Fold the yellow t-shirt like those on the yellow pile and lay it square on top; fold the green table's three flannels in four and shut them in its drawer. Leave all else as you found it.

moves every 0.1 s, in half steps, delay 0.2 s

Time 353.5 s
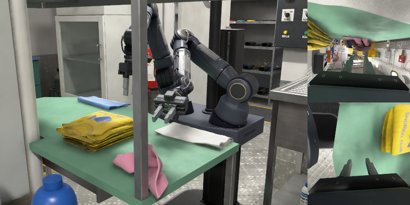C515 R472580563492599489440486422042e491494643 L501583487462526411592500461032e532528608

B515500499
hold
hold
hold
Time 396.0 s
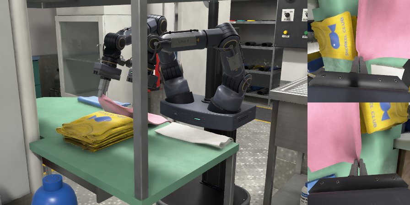C515 R445581561475594476432466435004e502510640 L483581522476594476567534566003e570521565

R507496512495496507500 L513494516494498505500
R510496515495496507500 L514496520494498505500
R512494518492496506500 L519496523494496508500
R514494520491496508500 L521494526492496509500
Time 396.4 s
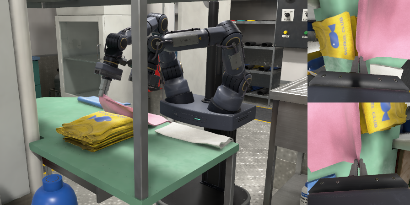C515 R446581563473592473435462435004e504507644 L484581524473592473566538565003e575517566

R516496523490496510500 L522494531489494509500
R519498526489494512500 L524496532488494510500
R520500528487492513500e526476535 L526498535486494511500
R520502528486494511500 L527502537488494510500
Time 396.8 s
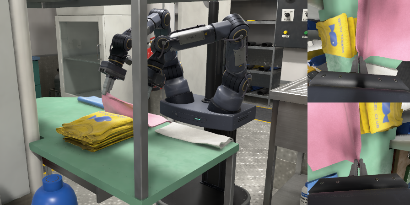C515 R449581567468588466440453435004e508501651 L489581530468588465560547565003e582510572

R520506528488496510500 L527508537488494510500
R520508528488494510500 L525508537488496510500
R521510529486494511500 L527510537488496510500
R520510530486496511500 L527510537486494511500
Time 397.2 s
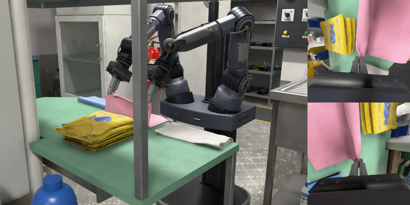C515 R453581572463582457446443438004e512498657 L494581537463582457554557562003e587505577

R521512529486496511500 L528512534486494511500
R519516526486496511500 L525514531488496510500
R516520523486496511500 L524520529488496510500
R516520520488496510500 L520522528486496511500e494498502
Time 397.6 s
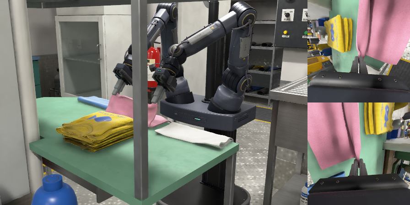C515 R457584578459574447454433442004e517495663 L500584544459574447547567558003e591500584

R518522522486496511500 L520522528485496510500
R516524523486496511500 L519524526485496510500
R515524521486498511500 L519524526486496511500
R514524520486498511500 L519524526486496511500
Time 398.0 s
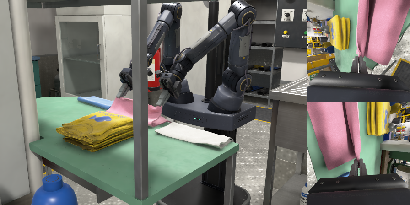C515 R461589583455565439461424448004e523495661 L505589550455565439540576552003e590499586

R514524520486498509500 L516524523488496510500
R512524518488496507500 L514522520488498507500
R510520515491498508500 L511520517489498506500
R509518514492498506500 L510518515492498506500
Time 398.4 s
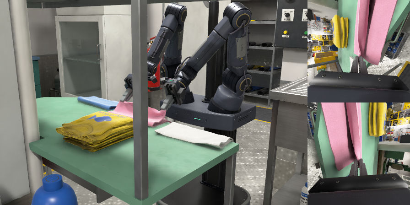C515 R464594587451555432468416456004e527497655 L509594555451555432532584544003e584501584

R508514509493498503500 L509514514494498505500
R505510509494500502500 L506510511495500504500
R502504506497500503500 L504504505497500503500
hold
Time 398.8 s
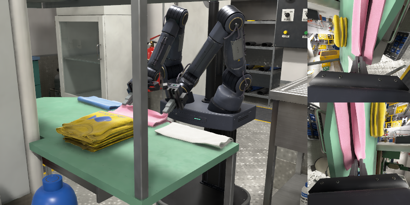C515 R466599590450548428473412461004e528501647 L511599559450548428528588539003e576505581

L501498502
hold
R501498502
L505498506
R500496500500500500510 L509498511500500500510
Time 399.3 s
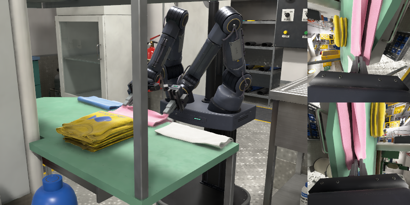C515 R466599590450547427473412461004e528502647 L511599559449547428527588539003e576505581

R499492498500500500508 L506496508500500500507
R499490498498500501516 L503492503500500500515
R499490498 L501490502
R499490498500500500518 L500488500500500500517
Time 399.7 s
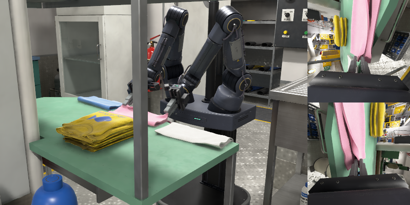C515 R466598590450547427473412461004e528501647 L512599560449547428527588539013e576504581

R499490498 L499488498
R499490498500500500516 L497490497500500500523
R499492498 L499492498
L500492500
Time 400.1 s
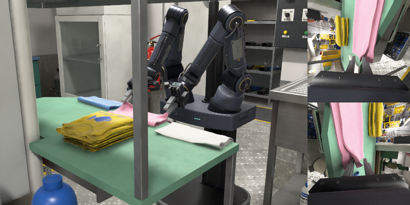C515 R465597589450547427473412461032e528500649 L512597560449547428527588539027e579503582

L500494500
R501498502
hold
hold
R509498514503500497500 L507500512503500497500
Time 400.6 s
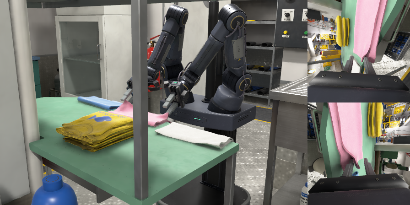C515 R465596589450547427473412461032e528500650 L512595559450547428527588539032e580502583

R517500525506500495500 L515502521506500495500
R529502538509500492500 L523504535509500492500
R534502545514502491500 L529504538514498489500
R531498542517502489500 L525500534517500489500
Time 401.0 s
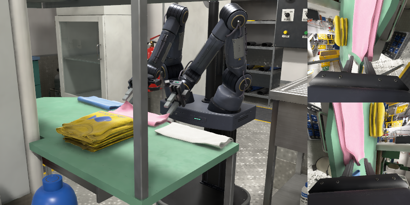C515 R469596594452552430470415457032e529497655 L515596563451552430530585543032e582501585

R525494534518502488500 L521496526517502489500
R517492527518502488500 L517492517517502489500
R513490523516504487500 L513488513517502489500
R511488520516504487500 L512486511517504486500
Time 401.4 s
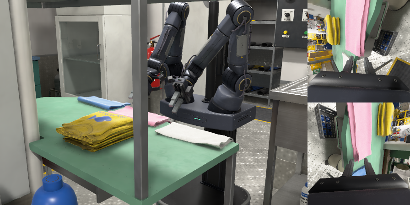C515 R474595601456565438462424447032e531492669 L519596569456564437537576552032e591497589

R511486517515502490500 L510488512516504487500
R510488515514502491500 L508490509512502493500
R507492512511502494500 L506492508509502495500
R503496507
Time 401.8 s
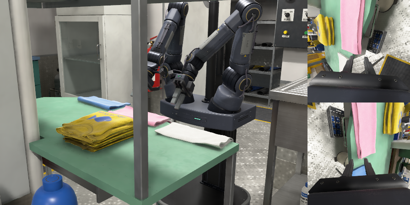C515 R476593604460574446456432441032e531491676 L521594571460574446544567559032e598495592

L503498500502500499500
L501498502
L501498502
hold
